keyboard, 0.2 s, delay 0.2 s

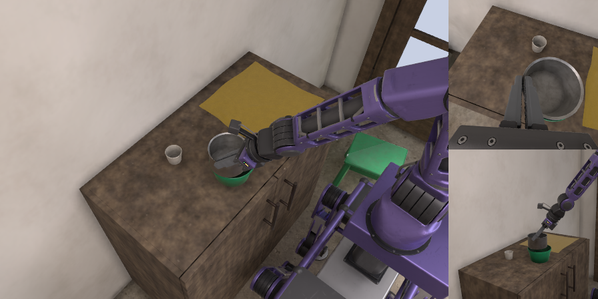R -11 810 562, -59 76 27, 41 0 91, 4. Camera 964, 0 80 60, 100 0 0

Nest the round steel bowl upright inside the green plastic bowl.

> d1 f22 w2 x4
